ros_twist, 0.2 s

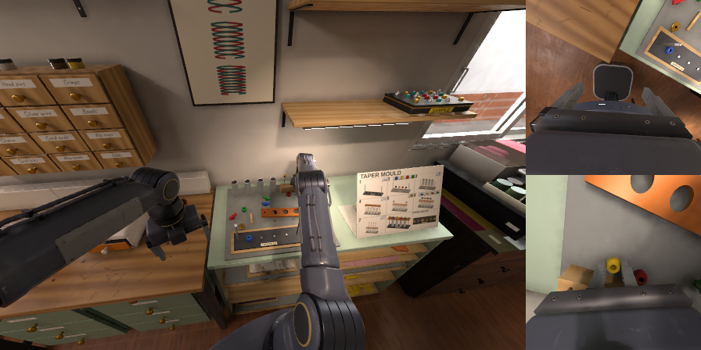R 568 -561 30, 0 -1 -100, -4 100 -1, 26. L 377 20 276, 0 0 -100, 0 -100 0, 110. Base. Camera 48 -43 739, 68 -37 -63, -48 -88 0

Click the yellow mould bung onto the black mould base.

right_twist: {linear: {x: -0.003, y: 0.000, z: 0.028}, angular: {x: 0.00, y: 0.00, z: 0.00}}
right_gripper: {position: 0.015}
left_twist: {linear: {x: 0.000, y: 0.000, z: 0.000}, angular: {x: 0.00, y: 0.00, z: 0.00}}
left_gripper: {position: 0.110}
cmd_vel: {linear: {x: 0.000, y: 0.000}, angular: {z: 0.00}}
